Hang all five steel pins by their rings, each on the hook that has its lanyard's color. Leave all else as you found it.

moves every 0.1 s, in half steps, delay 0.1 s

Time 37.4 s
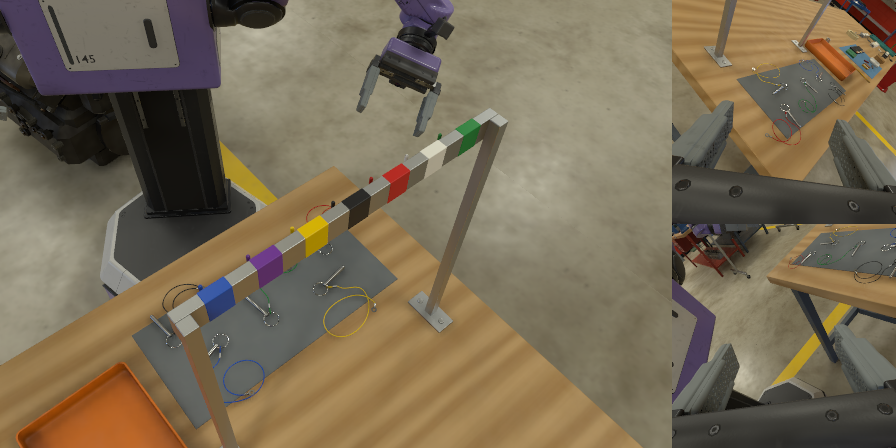C553 R385662405591539514502529404094e280649460 L532668429470535411407469520094e496587456

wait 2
L502502493
L502508484503498501500
L504514471506496504500e501500502
L505522457507494506500e500498504
L505526447509492507500e500496506
L503534435512492508500e499498503
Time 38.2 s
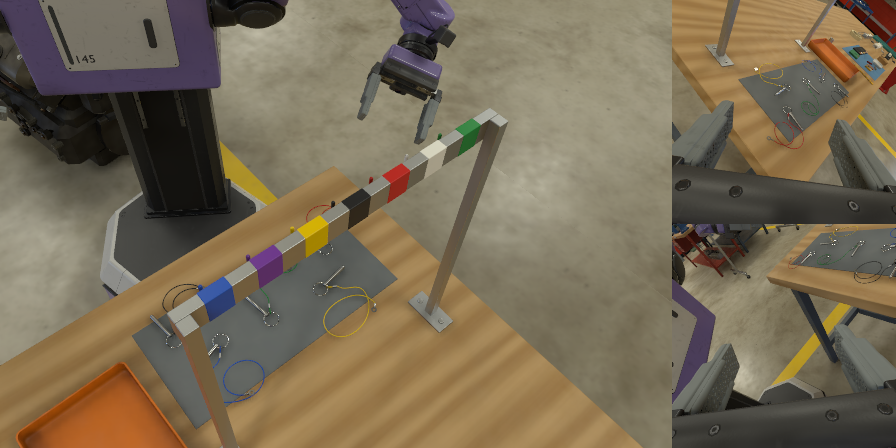C553 R385662405591539514502529404094e280649460 L533670425470536412407467518094e496587456

L500540423515490507500e499498503
L494544412517490506500e497498503
L487548404521488505500e495496504
L480548396522488502500e493496505
L470548394526488501500e493494505
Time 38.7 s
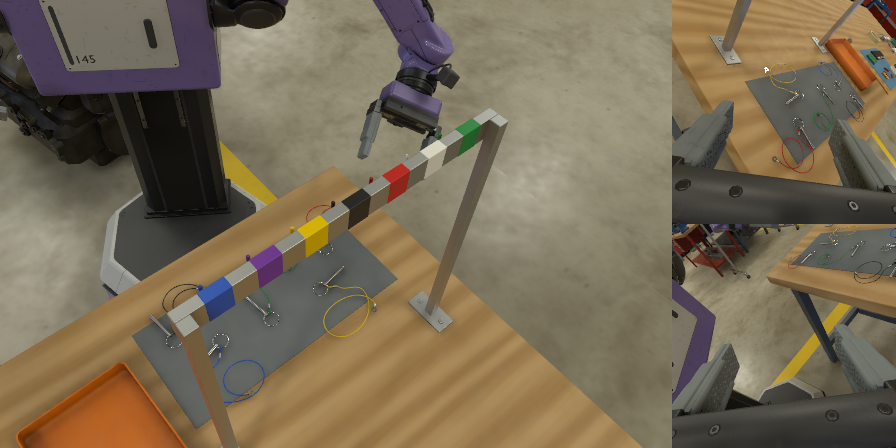C553 R385662405591539514502529404094e280649460 L532678409474544414408461508094e497586457

L460544391526488496500e491494505
L450538391526488494500e491492505
L440530393526488490500e490492508
L431520398525488488500e488492509
L425508405524490484500e489492511
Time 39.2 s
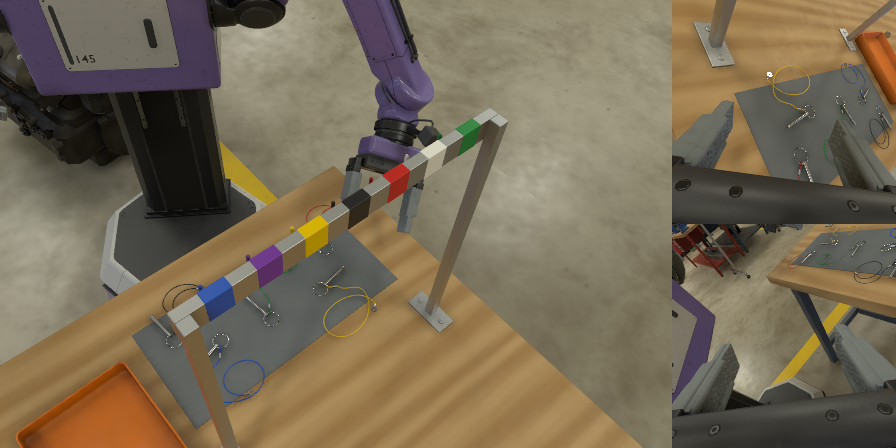C553 R385662405591539514502529404094e280649460 L524687387481559421408462494094e496586458

L420496413521490483500e487492511
L421486423519486482500e489492511
L432482440519480482500e492492512
L441480458518474485500e495494510
L444482477521474488500e497494510
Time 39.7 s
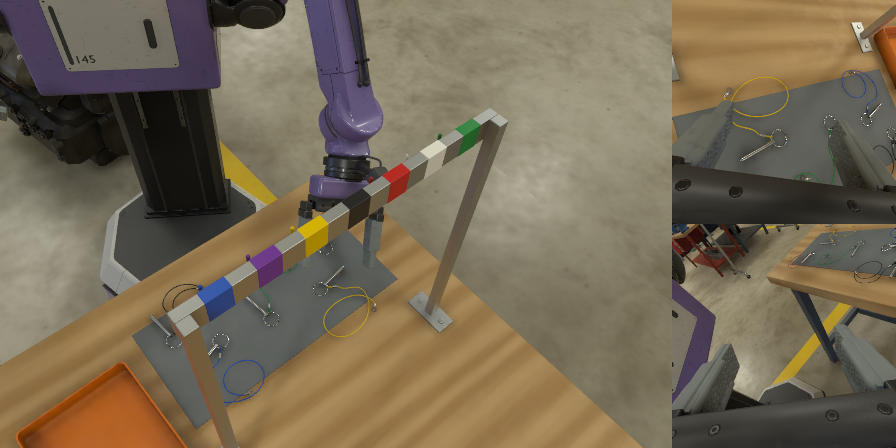C553 R385662405591539514502529404094e280649460 L509687369495571430405474480094e494584460

L443482492522474491500e497496510
L441482503523478493500e497496508
L444484511521480494500e498496507
L448484516519484495500
L453484518518486497500
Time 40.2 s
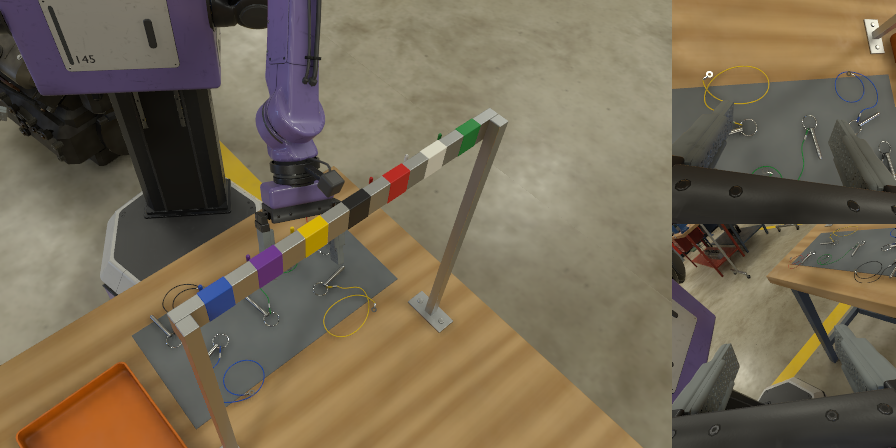C553 R385662405591539514502529404094e280649460 L498683367512581442409485461094e493583461

L460486519516490498500
L466488517513494499500
L475492514509496501500
L484496508506498500500
L493498505
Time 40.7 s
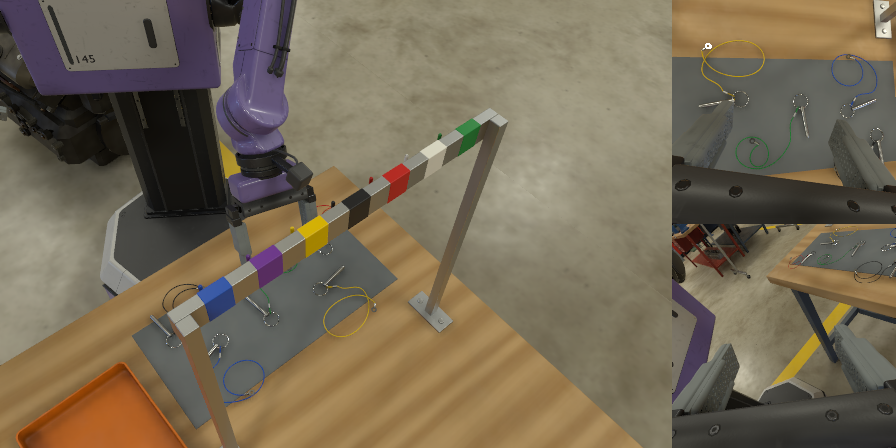C553 R385662405591539514502529404094e280649460 L489680370517586452412491453094e492582462

hold
hold
hold
Le515504501
Le540514499
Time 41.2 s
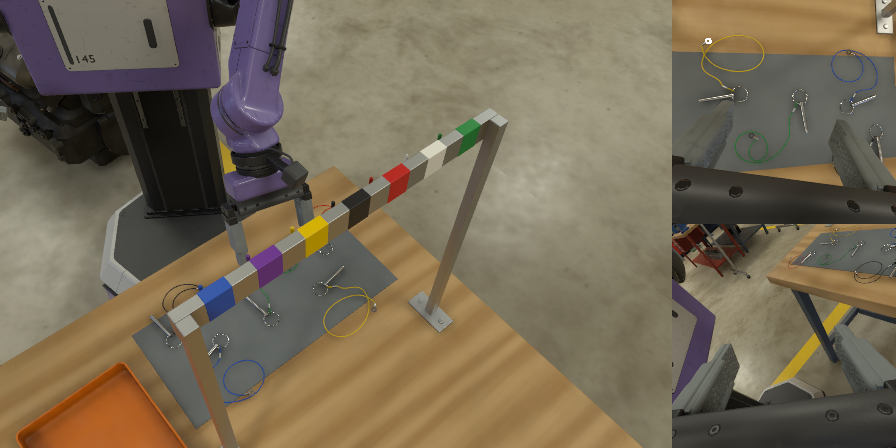C553 R385662405591539514502529404094e280649460 L489680371517587454412492453094e492582462

Le566524498
Le581534499
Le588542496
Le588550494
L495506493497494499460e562542483
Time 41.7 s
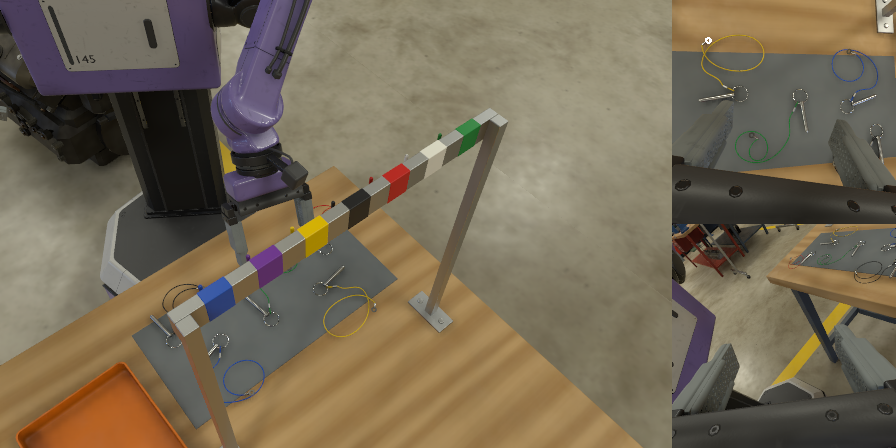C553 R385662405591539514502529404094e280649460 L489680371517587454412492453094e504587462

L483522483493486492460e504522460
L471538475489476487460
L466548472485470482468
L465554475483466479500
L471560479483464477500
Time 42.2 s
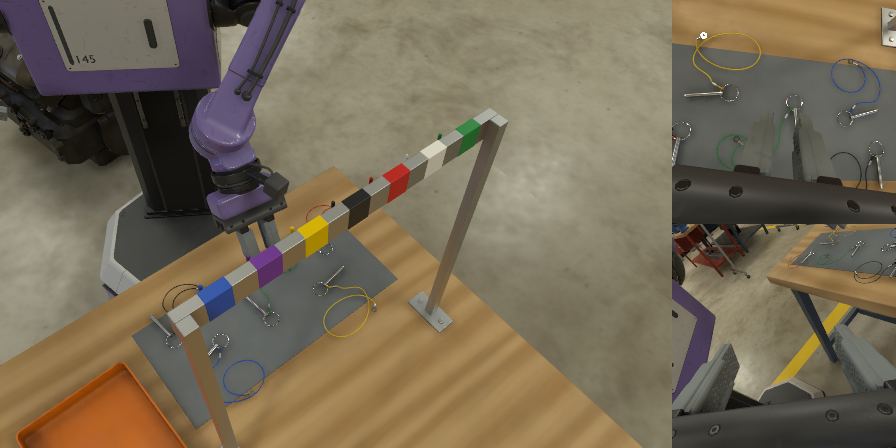C553 R385662405591539514502529404094e280649460 L485686367529583452419495442022e505591454

L474564482485468478500
L476568483489474483500
L482564487491482488500
L488556492495490493500
L495542498
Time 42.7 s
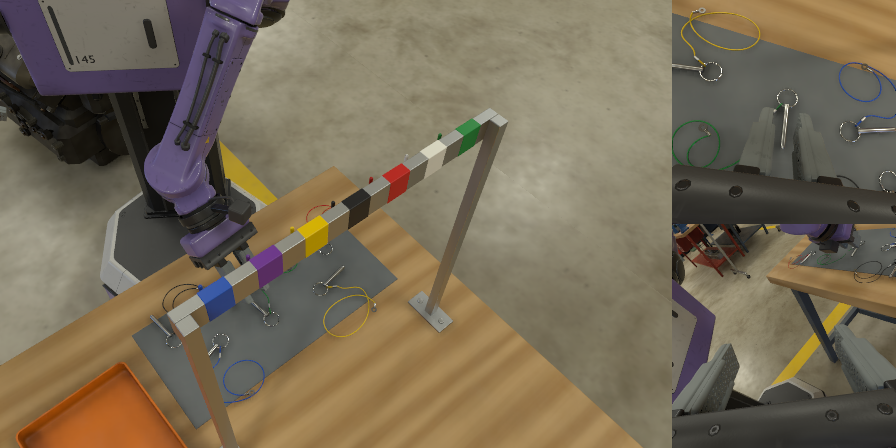C553 R385662405591539514502529404094e280649460 L480699363549573453431500427022e485596438

L497524499
hold
hold
hold
L500506500501500502478
